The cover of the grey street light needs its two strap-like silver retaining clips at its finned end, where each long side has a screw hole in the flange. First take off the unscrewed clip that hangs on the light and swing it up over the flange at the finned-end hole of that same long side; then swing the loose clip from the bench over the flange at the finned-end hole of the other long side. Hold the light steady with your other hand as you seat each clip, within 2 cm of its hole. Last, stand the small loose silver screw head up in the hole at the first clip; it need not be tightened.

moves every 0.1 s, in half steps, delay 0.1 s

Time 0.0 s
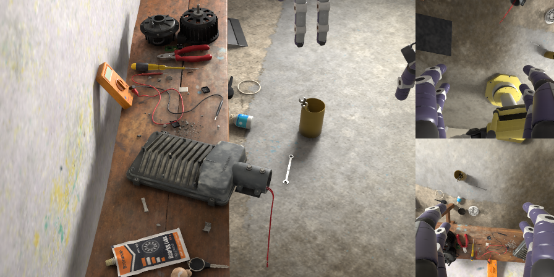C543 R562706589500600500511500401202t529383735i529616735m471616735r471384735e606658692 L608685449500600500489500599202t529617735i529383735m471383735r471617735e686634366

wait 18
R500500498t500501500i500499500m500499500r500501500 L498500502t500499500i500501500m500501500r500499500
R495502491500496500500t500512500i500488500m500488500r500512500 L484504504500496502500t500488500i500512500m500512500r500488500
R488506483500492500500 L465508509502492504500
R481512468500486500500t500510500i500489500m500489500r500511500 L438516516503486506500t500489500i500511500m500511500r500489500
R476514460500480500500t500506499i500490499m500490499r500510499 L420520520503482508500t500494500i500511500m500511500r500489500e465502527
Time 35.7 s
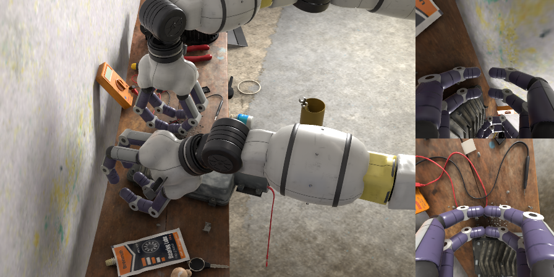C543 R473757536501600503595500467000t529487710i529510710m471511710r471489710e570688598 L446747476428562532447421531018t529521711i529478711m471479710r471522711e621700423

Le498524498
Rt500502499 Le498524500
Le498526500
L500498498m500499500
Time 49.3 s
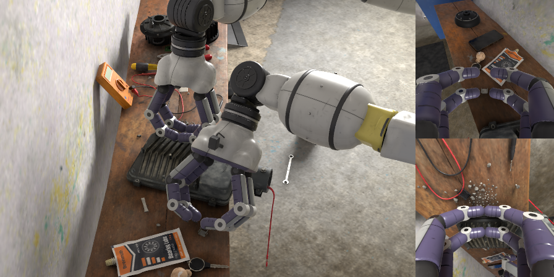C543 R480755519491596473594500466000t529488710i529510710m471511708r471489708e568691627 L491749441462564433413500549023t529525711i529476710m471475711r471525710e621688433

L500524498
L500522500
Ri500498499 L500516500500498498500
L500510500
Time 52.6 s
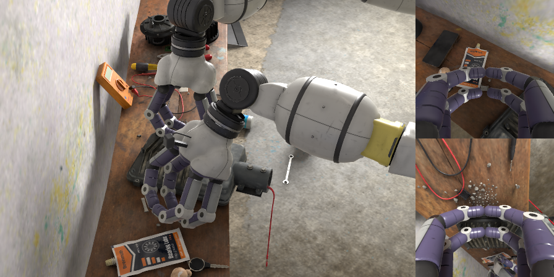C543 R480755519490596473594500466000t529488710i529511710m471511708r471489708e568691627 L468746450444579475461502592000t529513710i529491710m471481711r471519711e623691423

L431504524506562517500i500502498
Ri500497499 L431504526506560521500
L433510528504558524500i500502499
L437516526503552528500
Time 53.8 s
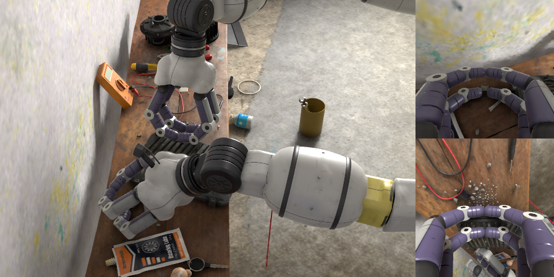C543 R480755519490596473594500466000t529488710i529510710m471511708r471489708e568691627 L443753464426561527534500594000t529513710i529490710m471481711r471519711e621711421

L500504500
Lt500502500i500499500m500502499r500498499
Lt500507500i500491500m500498499r500502499
Lt500512501i500486500m500495499r500505499
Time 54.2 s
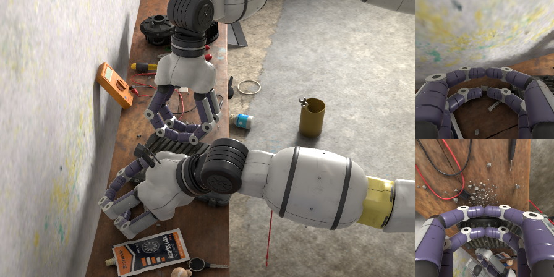C543 R480755519490596473594500466000t529488710i529510710m471511708r471489708e568691627 L443753464425561527534500594000t529514710i529489710m471481711r471519711e621711420

Li500486501m500494500r500506500
Lt500506500
hold
Li500499500
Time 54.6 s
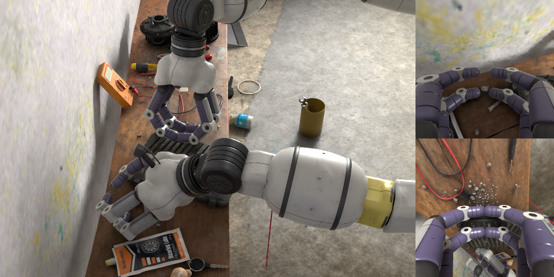C543 R480755519490596473594500466000t529488710i529510710m471511708r471489708e568691627 L443753464425561527534500594025t529525710i529475711m471476711r471524711e621711420

hold
Lt500499500i500501500
Ri500499499
L498500500
L498494500
L500488500
L500482500
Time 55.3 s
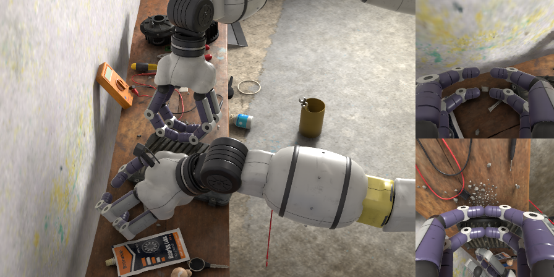C543 R480755519491596473594500466000t529488710i529511710m471511708r471489708e568691627 L443751464425561527534500594023t529525710i529475711m471476711r471525711e621711420

Ri500498499 L500484500
L500486500
L500492500
hold
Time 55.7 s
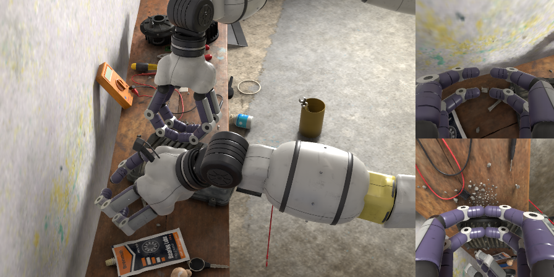C543 R480755519491596473594500466000t529488710i529511710m471511708r471489708e568691627 L443748464425561527534500594023t529525710i529475711m471476711r471525711e621709421

L498500500
hold
Rm500501501
hold
hold
Rm500501502r500499502
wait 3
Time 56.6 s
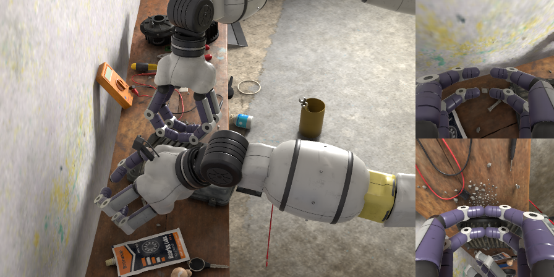C543 R480755519490596473594500466000t529488710i529511710m471511707r471489707e568691627 L443748464425561527534500594023t529525710i529475711m471476711r471525711e621708421

L498498500504492498500t500502500i500498500m500497500r500502500
L496492500508484499500t500513502i500486504m500486504r500514504
L492486499514474497500t500516513i500477522m500477522r500523522
L490484497520466496500t500518521
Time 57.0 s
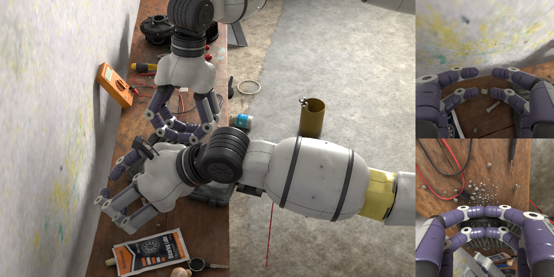C543 R480755519490596473594500466000t529488710i529511710m471511707r471489707e568691627 L442746464424560524527496596037t529532712i529469713m471468713r471531713e621708421

L490486499522462496500
L490488499522462496500
L490490501524462498500t500502503
L490490497524462500500t500501500
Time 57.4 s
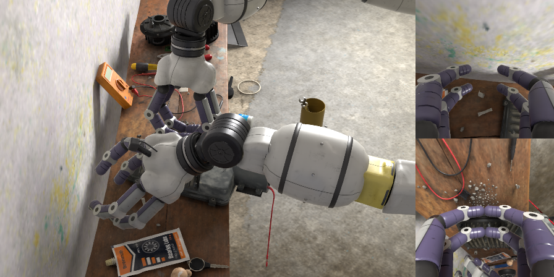C543 R480755519491596473594500466000t529488710i529511710m471511707r471489707e568691627 L440743463421560513500478598068t529545733i529452733m471452733r471548733e621704423

L490494497524462502500t500502500
L490496499522464504500
L488498499524464506500
L488500497524466506500
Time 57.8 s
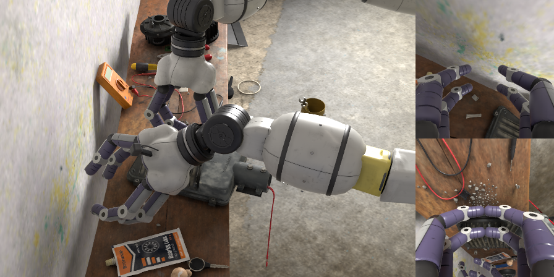C543 R480755519491596473594500466000t529488710i529511710m471511707r471489707e568691627 L438741462418557502475461588069t529547732i529452733m471452733r471548733e620702428

L492502497518474506500
L496504502510484505500
L498512502504492502500
L500520504
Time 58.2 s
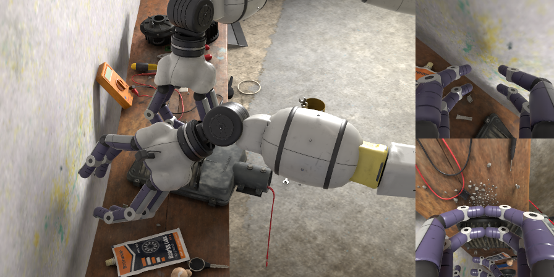C543 R480755519490596473594500466000t529488710i529511710m471511707r471489707e568691627 L437741461416554495463449578070t529547733i529452733m471452733r471548733e620702431

L501522508
Ri500497499r500500502 L505516513
L506510519
Rm500500502 L506506521
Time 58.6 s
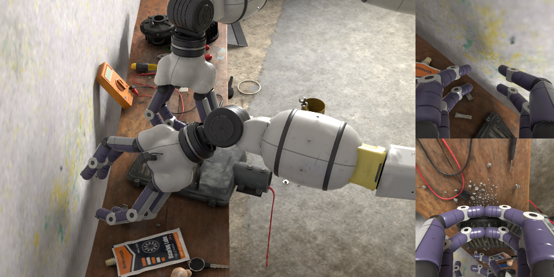C543 R480755519490596473594500466000t529488710i529510710m471511707r471489707e568691627 L437744463416554494463449578070t529547733i529452733m471452733r471548733e620704431

Ri500498499 L506504525500500498500
L508502525
L508502525498500496500
L508502523
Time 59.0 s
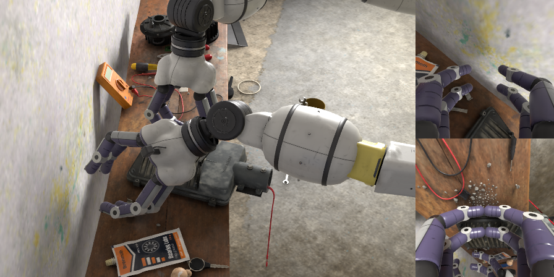C543 R480755519490596473594500466000t529488710i529510710m471511708r471489708e568691627 L439744468416554494462450578070t529547733i529452733m471452733r471548733e620703432

L506502525
L506504523500500498500
L507504527
L508502525500500498500
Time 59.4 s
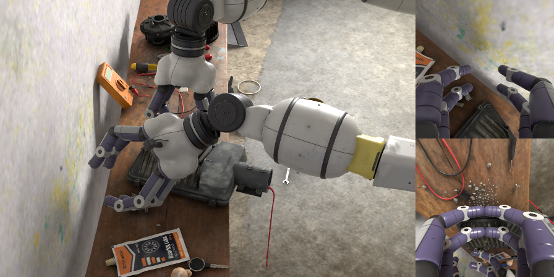C543 R480755519490596473594500466000t529488710i529510710m471511708r471489708e568691627 L440744473417556494461451578070t529547733i529452733m471452733r471548733e619702434

L506502523
L504502518500500498500
L503504512
L501502506498502498500
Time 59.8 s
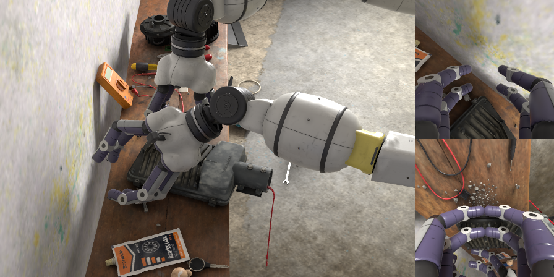C543 R480755519490596473594500466000t529488710i529510710m471511708r471489708e568691627 L442744478417556494461451578070t529547733i529452733m471452733r471548733e619702436

L504504504494506497500
L504504502490512497500
L506506503488518499500
L506506503486524501500
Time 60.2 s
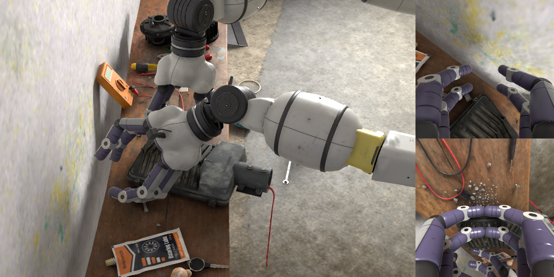C543 R480755519490596473594500466000t529488710i529510710m471511708r471489708e568691627 L443745479418557496467457584070t529547733i529452733m471452733r471548733e620701434

Ri500499499 L508508505486524503500
L507508507486524503500
L505506507490518501500
Rm500501502 L504504502496512502500
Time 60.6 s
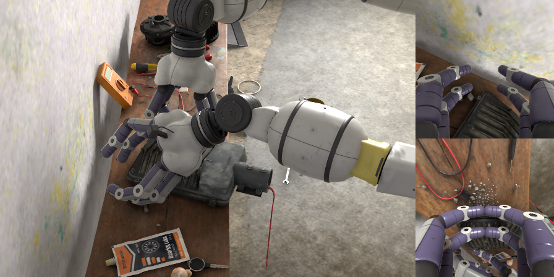C543 R480755519490596473594500466000t529488710i529511710m471511708r471489708e568691627 L444746480417555503481466592070t529547733i529452733m471452733r471548733e620702426

Rr500499501 L502502502
Ri500498499
hold
hold
